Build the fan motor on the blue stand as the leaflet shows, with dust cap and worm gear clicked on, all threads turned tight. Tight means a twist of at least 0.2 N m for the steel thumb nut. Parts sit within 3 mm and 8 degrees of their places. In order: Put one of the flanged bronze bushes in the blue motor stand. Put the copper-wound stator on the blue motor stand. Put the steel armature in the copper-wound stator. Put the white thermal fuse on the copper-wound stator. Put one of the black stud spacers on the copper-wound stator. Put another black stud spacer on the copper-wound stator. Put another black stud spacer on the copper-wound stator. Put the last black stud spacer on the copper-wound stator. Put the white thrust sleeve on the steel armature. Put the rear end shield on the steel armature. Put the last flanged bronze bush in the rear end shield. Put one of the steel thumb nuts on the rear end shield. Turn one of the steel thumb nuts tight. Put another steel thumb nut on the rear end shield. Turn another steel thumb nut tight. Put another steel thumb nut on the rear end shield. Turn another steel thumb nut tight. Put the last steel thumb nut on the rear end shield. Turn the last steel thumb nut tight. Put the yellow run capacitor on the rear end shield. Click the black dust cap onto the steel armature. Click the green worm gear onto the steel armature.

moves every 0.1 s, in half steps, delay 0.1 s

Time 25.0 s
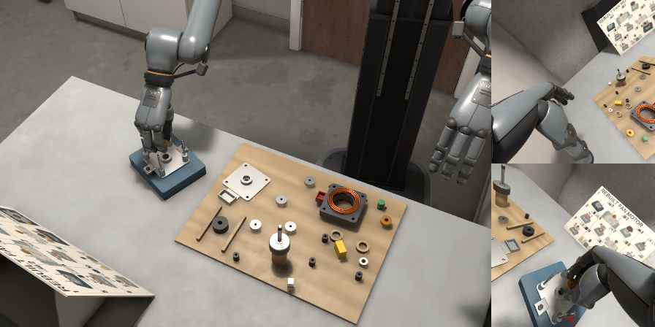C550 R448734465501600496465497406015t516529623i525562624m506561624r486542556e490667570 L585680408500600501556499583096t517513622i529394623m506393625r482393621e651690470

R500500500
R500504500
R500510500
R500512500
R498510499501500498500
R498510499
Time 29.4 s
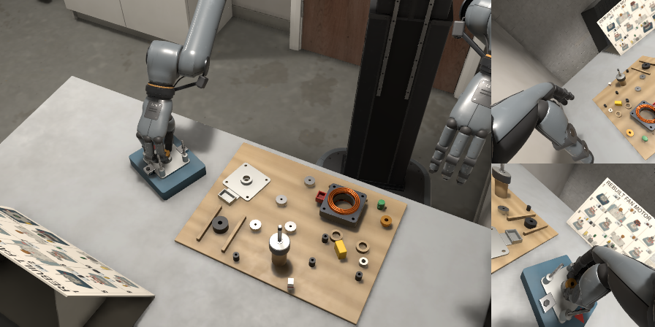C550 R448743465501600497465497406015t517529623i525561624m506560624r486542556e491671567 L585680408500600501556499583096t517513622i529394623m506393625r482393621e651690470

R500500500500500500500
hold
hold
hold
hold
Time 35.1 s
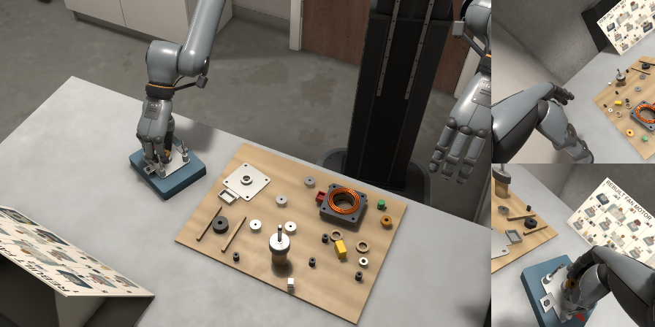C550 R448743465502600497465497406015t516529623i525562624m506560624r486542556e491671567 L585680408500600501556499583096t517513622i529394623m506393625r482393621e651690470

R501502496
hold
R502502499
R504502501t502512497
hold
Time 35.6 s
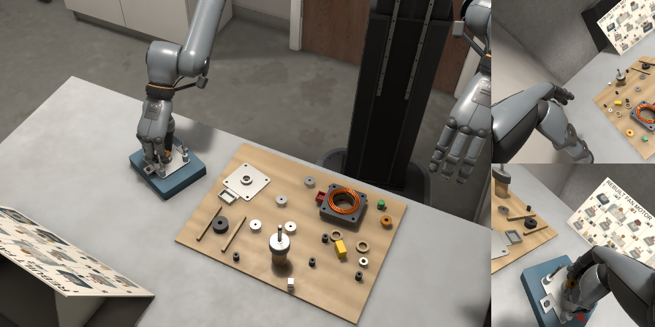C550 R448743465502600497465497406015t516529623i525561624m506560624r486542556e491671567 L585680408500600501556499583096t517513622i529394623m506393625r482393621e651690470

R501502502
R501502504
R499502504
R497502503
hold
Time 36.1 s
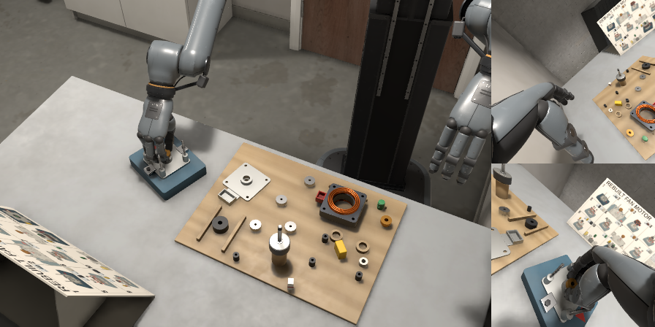C550 R448743465502600496465497406015t516529623i525562624m506561624r486542556e491671567 L585680408500600501556499583096t517513622i529394623m506393625r482393621e651690470

R496502501
hold
R496502499
R499502498
R499502496
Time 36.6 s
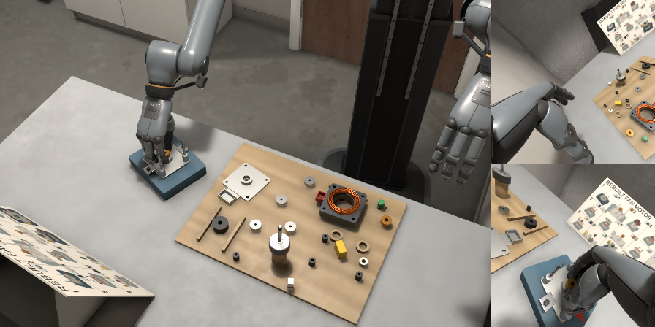C550 R448743465502600497465497406015t516529623i525562624m506560624r486542556e491670567 L585680408500600501556499583096t517513622i529394623m506393625r482393621e651690470

R501502496
R501502498
R502502501
hold
hold
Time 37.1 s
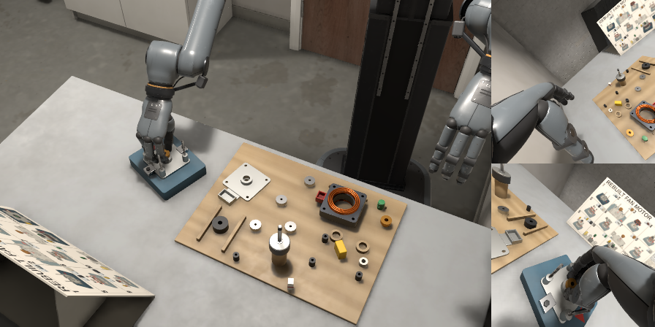C550 R448743465502600497465497406015t516529623i525562624m506560624r486542556e491671567 L585680408500600501556499583096t517513622i529394623m506393625r482393621e651690470

R500502500
R499502498
R499502496
hold
R503502497
R504502499
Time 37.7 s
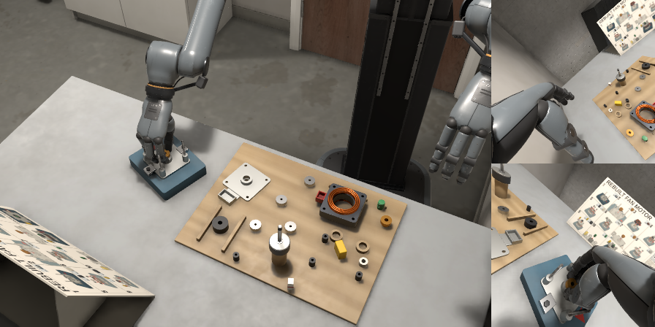C550 R448743465502600497465498406015t516529623i525562624m506560624r486542556e491671567 L585680409500600501556499583096t517513622i529394623m506393625r482393621e651690470

R504500501
R503502503
R503502503
R501502504
R498502506t503512497m500497499
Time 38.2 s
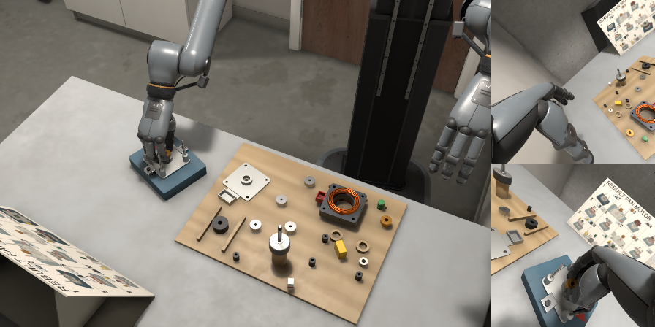C550 R448743465502600496465497406015t516529623i525562624m506561624r486542556e491671567 L585680408500600501556499583096t517513622i529394623m506393625r482393621e651690470

R497502505
R495502503
R496502501
R496502499
R497502497
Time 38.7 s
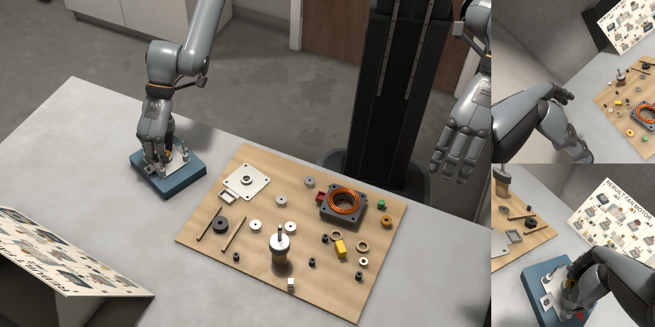C550 R448743465502600496465497406015t518530623i525562624m506560624r486542556e491670567 L585680408500600501556499583096t517513622i529394623m506393625r482393621e651690470

R497502495
hold
R499500496
R501500498t499512496m500499500
R502502501
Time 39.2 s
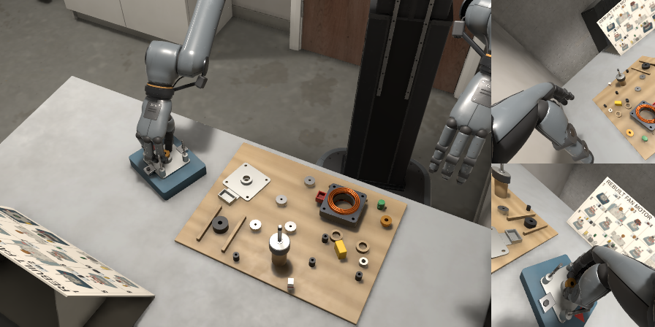C550 R448743465502600497465498406015t518529623i525562624m506560624r486542556e491671567 L585680409500600501556499583096t517513622i529394623m506393625r482393621e651690470

hold
hold
hold
Le490504508
Le473510518
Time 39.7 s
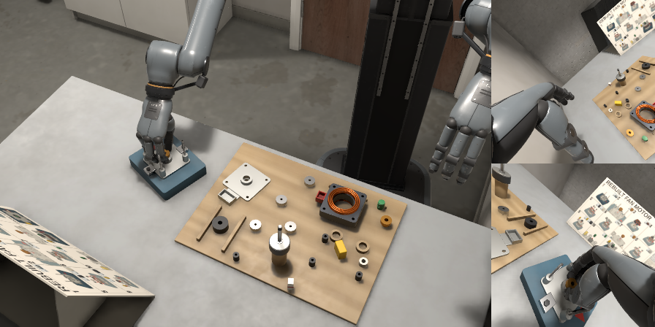C550 R448743465502600497465497406015t516530623i525562624m506560624r486542556e491671567 L585680408500600501556499583096t517513622i529394623m506393625r482393621e651690470

Le461512523
R500502500 L500500500
hold
hold
hold
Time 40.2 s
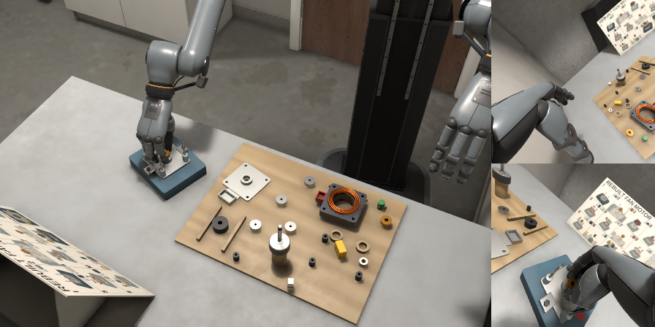C550 R448743465502600496465497406015t516530623i525562624m506561624r486542556e491671567 L585680409500600501556499583096t517513622i529394623m506393625r482393621e645692473

hold
hold
R500500500t501507499i500495499m500499500
R500502500t500501500i500499500
Rt500499500i500501500m500501500
Rt500499500i500502500m500502500
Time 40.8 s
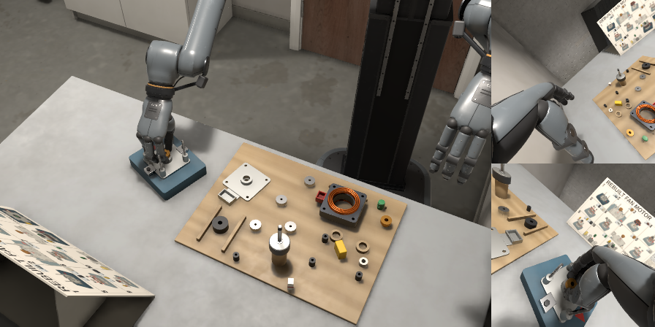C550 R448743465502600497465497406016t516529623i525562625m506561624r486542556e491671567 L585680408500600501556499583096t517513622i529394623m506393625r482393621e646692473

Rt500499500i500502500m500503500
Rt500498500i500503500m500504501
Rt500497500i500503500m500505501
Rm500506501
Ri500502500
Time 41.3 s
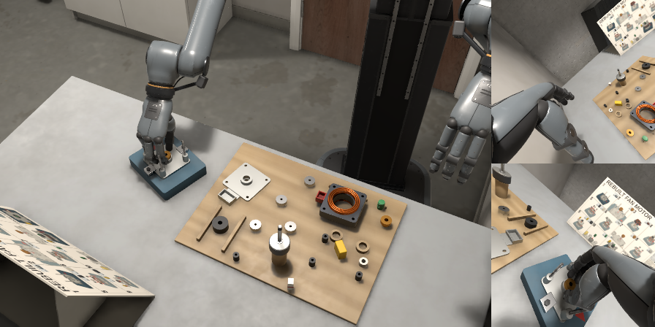C550 R448743465502600497465498406023t516525623i525566625m506565624r486542556e491671567 L585680408500600501556499583096t517513622i529394623m506393625r482393621e646692473

Rt500499499i500502500m500501500
Rt500499499i500503500m500499500
hold
hold
Rt499499500i500503500
hold
hold
Ri500503500
hold
Rt499499501i500504501
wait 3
R499486498i500502500
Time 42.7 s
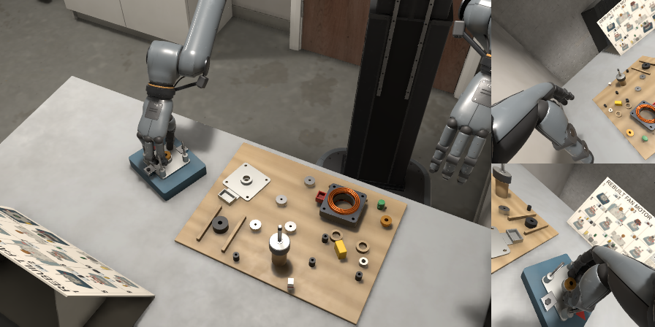C550 R448743465502600497465497406028t516523623i525569625m506566624r486542556e491671567 L585680409500600501556499583096t517513622i529394623m506393625r482393621e646692473

R499468498t500501500
R499440498i500501500
R503420497t501499500i500505500m500504500r500499502
R514424495t501493500i501508500m500510500r500499505
R527442491t501487500i501512500m500515500r500498508
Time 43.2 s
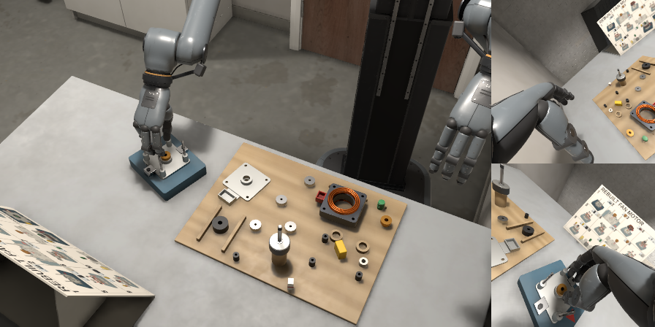C550 R448734465502600496465497406028t516524623i526570625m506566625r486542556e489666570 L585680408501600501556499583096t517513622i529394623m506393625r482393621e646692473

R553464481t500483500i501515500m500518500
R580484472502502501500t500481500i502516500m500518500r500499505
R596500466502504501500t500481500i502516500m500518500r500500503
R601506463t500482499i501514500m500517500
R603512461500502500500t500490499
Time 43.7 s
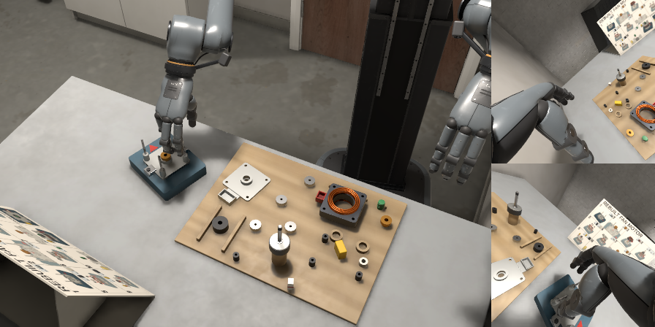C550 R464724459501600497464498407078t516499624i528594625m506594625r487540566e492669571 L585680408501600501556499583096t517513622i529394623m506393625r482393621e646692473

R603514463502504501500i501506499
R601516463
R601516463502502501500m500501500
R603516463500502500500
R602516465500504500500
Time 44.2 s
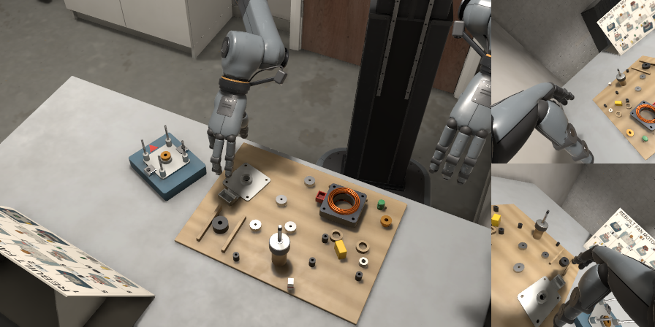C550 R489727451501600498461499408096t516489623i529604624m506605625r487540566e500682563 L585680408501600501556499583096t517513622i529394623m506393625r482393621e645692473

R601516465
R601516463502502501500
R603516463502502501500
R603516463502502501500
R603516463500502500500e542528445
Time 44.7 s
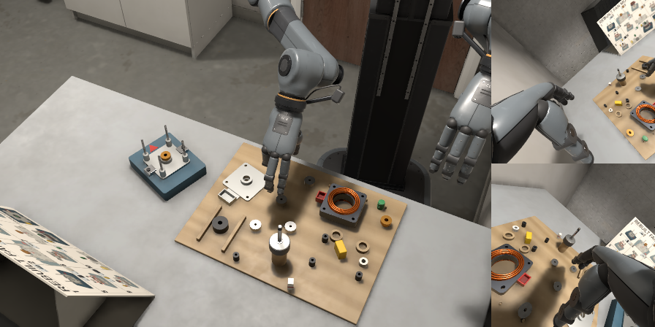C550 R519731440500600499458499409096t516489622i529604624m506605625r487540566e512693551 L585680408501600501556499583096t517513622i529394623m506393625r482393621e646692473

R601518465500504500500e542524445
R594520467
R582520470
R560518479
R534514488
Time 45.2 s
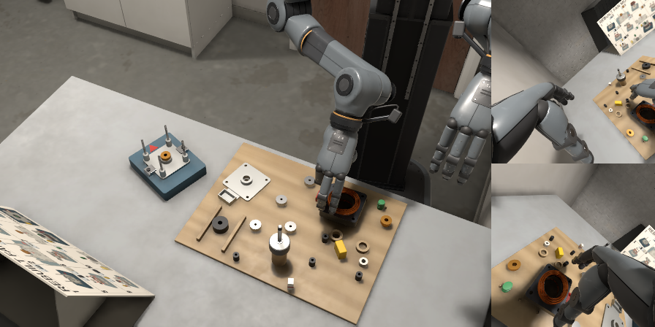C550 R544735432500600500456500410096t516489622i529604624m506605625r487540566e524699537 L585680408501600501556499583096t517513622i529394623m506393625r482393621e645692473

R514508495
hold
hold
hold
R499510502
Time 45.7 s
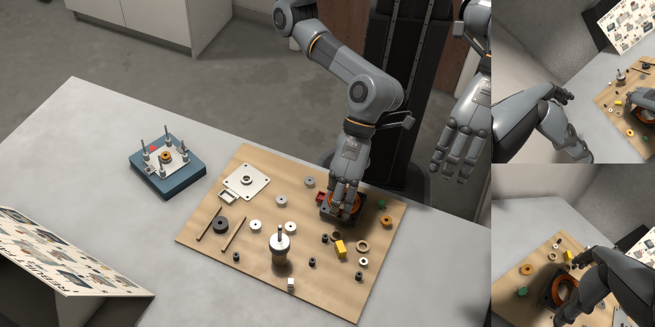C550 R550738429500600499456500410096t516489622i529604624m506605625r487540566e526700535 L585680408501600501556499583096t517513622i529394623m506393625r482393621e645692473

R498520501
R495534503501500498500
R495544503
R498538501
R500526500
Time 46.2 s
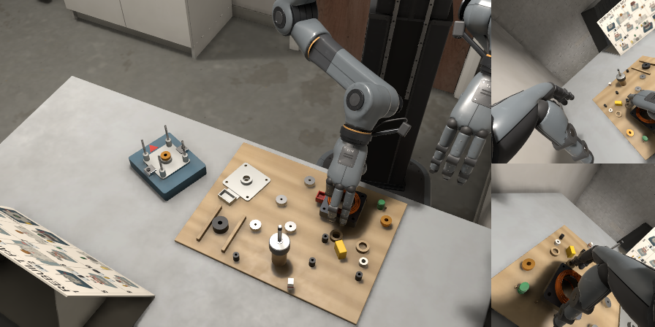C550 R550745430501600500456500410096t516489622i529604624m506605625r487540566e526700536 L585680408500600501556499583096t517513622i529394623m506393625r482393621e645692473

hold
hold
R499500502
Rt500509501i500496501m500496500
R500500500
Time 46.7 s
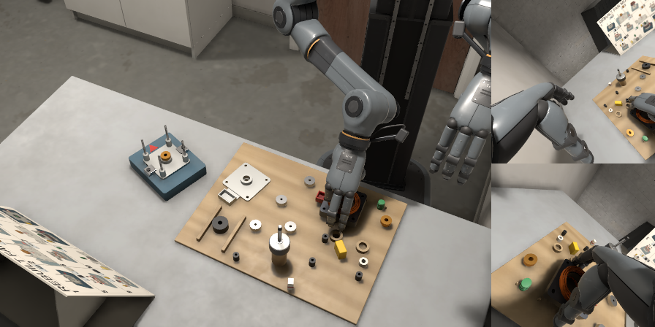C550 R550748430501600500456500410096t516490623i529604624m506605625r487540566e526700536 L585680408500600501556499583096t517513622i529394623m506393625r482393621e645692473

Ri500496500m500496500
Rt500505500i500503499m500496500
Rt501500500m500496500
Rm500496500
Rm500496500
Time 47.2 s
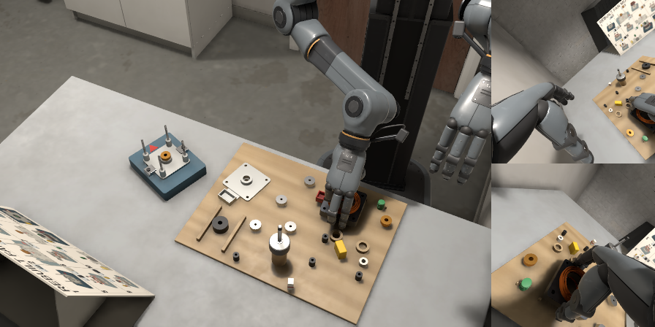C550 R550748430501600500456500410086t517497623i528600626m506598625r487540566e526700536 L585680408500600501556499583096t517513622i529394623m506393625r482393621e645692473

Rm500495500
Rm500495500
Rt500509501i500499500m500497500 L500500500
Rt500526501i500492502m500491500r500500498
Rt501540498i499485503m500483499r500500497
Rt502543496i499484502m500480498r500500497
Rt503542495i499483501m500479497r500500497
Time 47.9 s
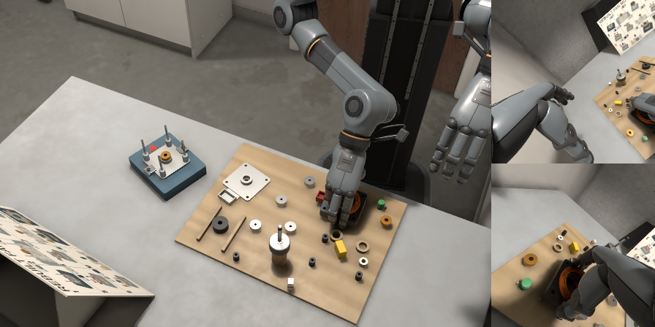C550 R550748430501600500456500410079t516500624i528597626m506595625r487540565e526700536 L585680408500600501556499583096t517513622i529394623m506393625r482393621e645692473

Rr500500497
Rm500478497r500500497
Ri499485502m500477497r500500497
hold
Rr500501497
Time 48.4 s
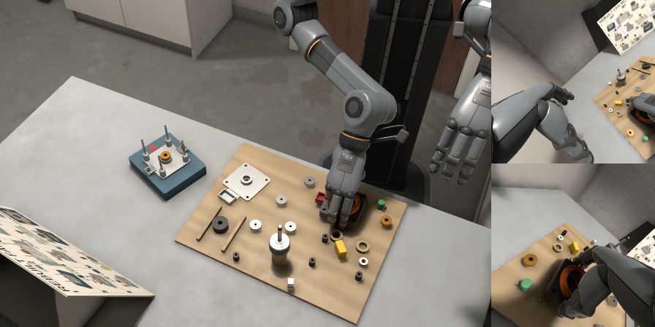C550 R550748430501600500456501410078t516502624i528596626m506596624r487540560e526700536 L585680408500600501556499583096t517513622i529394623m506393625r482393621e645692473

hold
hold
Ri499483502r500501499
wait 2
R499486502
R495470505
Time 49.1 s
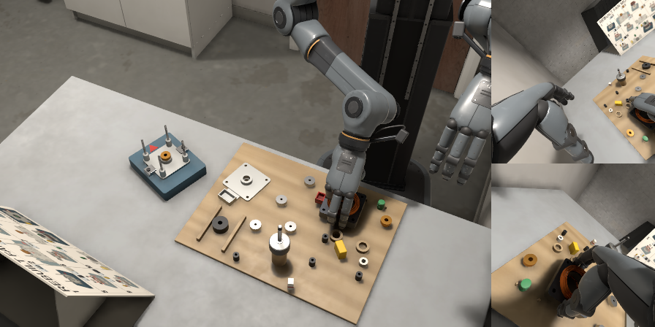C550 R550748430501600500456501410078t516502624i528597626m506596624r487542557e526700536 L585680408500600501556499583096t517513622i529394623m506393625r482393621e645692473

R473452509498502499500e480494513
R447442519498506499500t504539495i499483502r500501500e472490521
R422442527499510502500e466488532
R408450533499510502500
R399460535500512500500
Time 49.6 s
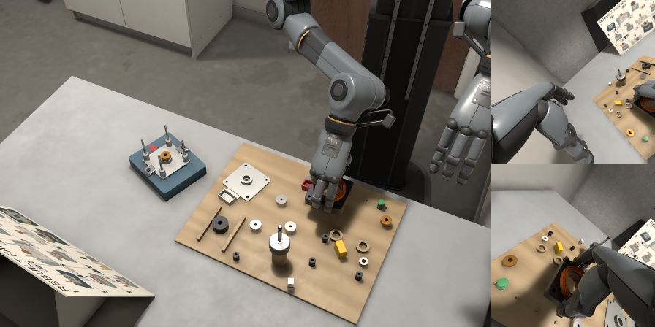C550 R539738433501600500453500412078t517502624i528597626m506596624r486543557e521698541 L585680408500600501556499583096t517513622i529394623m506393625r482393621e645692473

R397466537500514500500
R399468535499514502500
R401470536501512502500e467478537
R399472535501512502500e466476534
R397470537499512502500e470476533
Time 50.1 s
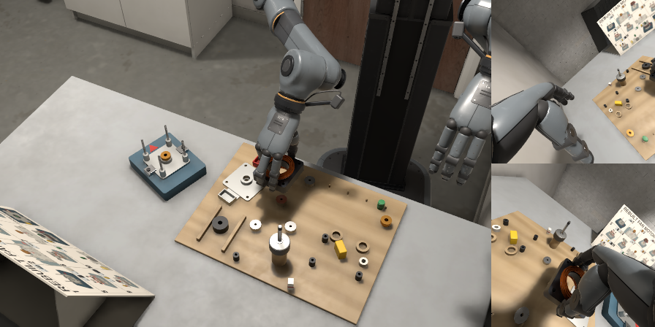C550 R511730443501600500443501418078t517502624i528597626m506596624r486543557e513693552 L585680408500600501556499583096t517513622i529394623m506393625r482393621e646692473

R399470535499512502500e475478531
R399470535499514502500e476478527
R399470537501514502500
R401470538501512502500
R401470536499512502500
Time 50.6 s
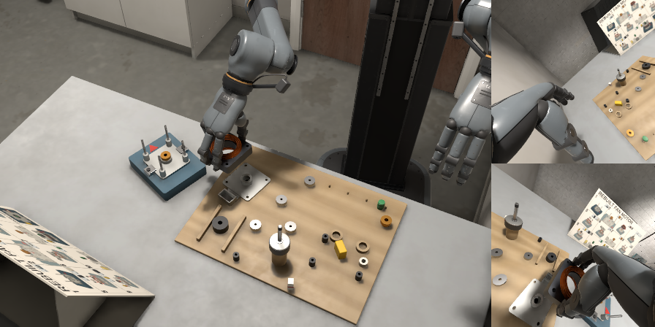C550 R483724452501600500433500425078t517502624i528597626m506596624r486543557e506687560 L585680408501600501556499583096t517513622i529394623m506393625r482393621e645692473

R399472535500514500500
R399474535500514500500
R406478535501512502500e477478508
R426498528e483484508
R449518520499504502500e493494504
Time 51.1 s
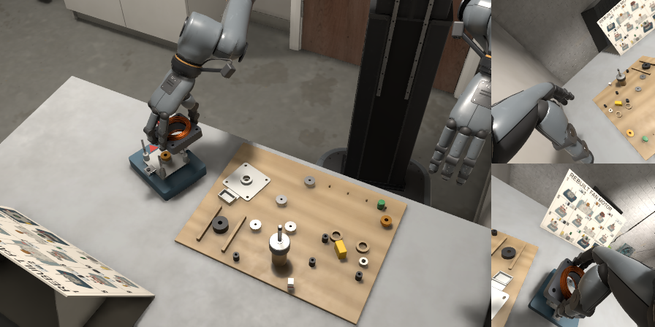C550 R458719460501600500426501433078t517502624i528597626m506596624r486543557e501682563 L585680408501600501556499583096t517513622i529394623m506393625r482393621e646692473

R476528512e504502501
R493524504e506504500
R504514499e504504499
Re500502500
hold
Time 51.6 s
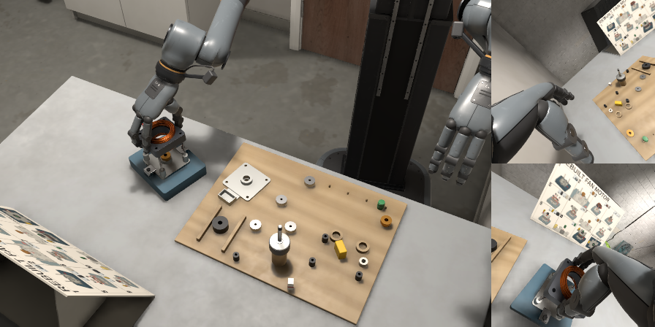C550 R449726464500600500424501435078t517502624i528597626m506596624r486543557e501682564 L585681408501600501556499583096t517513622i529394623m506393625r482393621e645692473

hold
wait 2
R502492501t502539496i499483502m500476498
R504492501
hold
hold
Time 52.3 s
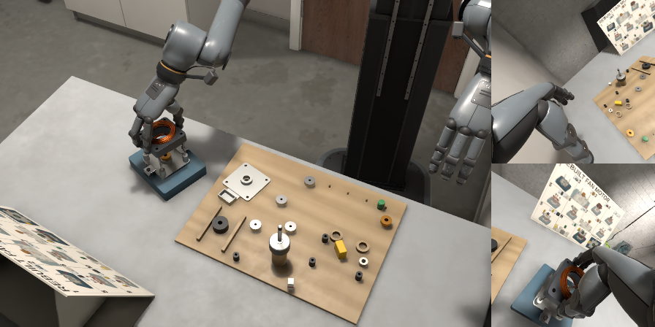C550 R449725464500600500424500435078t517502624i528597626m506596625r486543557e501682564 L585680408501600501556499583096t517513622i529394623m506393625r482393621e645692473

hold
R499492502501500502500
R499494502504498507500
R499498502504498509500
R500502500
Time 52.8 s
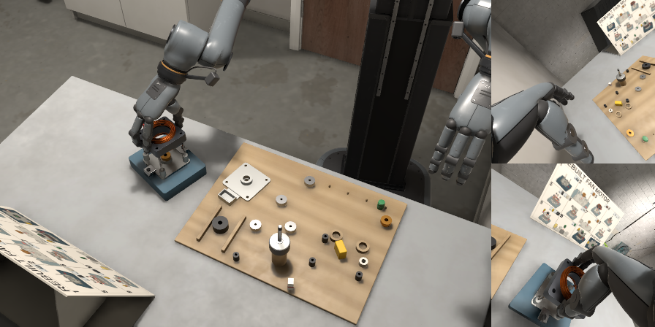C550 R449726464497600502425499434078t517501624i528596626m506595625r486543557e501682564 L585680408501600501556499583096t517513622i529394623m506393625r482393621e645692473

R502504501
R502504501
R501506502502500501500t502540495i500485502
R502506501
R502504501
